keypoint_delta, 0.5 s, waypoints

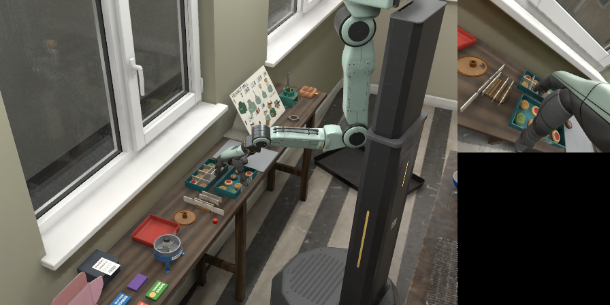R 3 1230 1672, 0 100 0, -81 0 59, 115, tips 19 -12 148, 30 124 150, 8 124 150, -13 48 80. Camera 1321, 0 55 83, 100 1 0

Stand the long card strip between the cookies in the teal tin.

R492502484487500532513500468t500516501i500486500m500482500r500500500
